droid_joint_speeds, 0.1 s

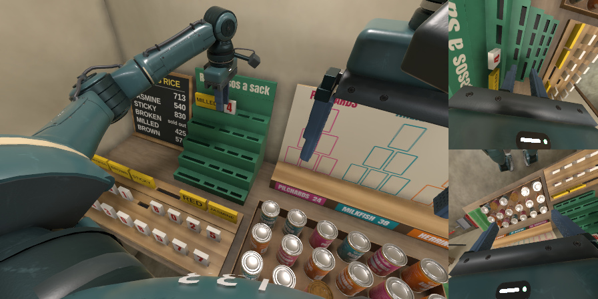R joints 123 16 -81 107 -54 97 -84, 288 3 471, 0 0 -100, 0 100 0, 110. L joints 75 49 -56 78 73 -107 122, 543 357 307, 6 1 -100, -98 -16 -6, 28. Torso joints 490. Base. Head 34 43. Camera 97 47 624, 61 41 -68, 56 -83 0

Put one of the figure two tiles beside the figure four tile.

[0.00, -0.01, 0.00, 0.00, 0.00, 0.00, 0.01, 0.00, -0.56, 0.45, 0.07, 0.95, 0.14, 0.21, 0.50, 0.75, 0.001, 0.000, 0.000, 0.00, 0.00, 0.00]
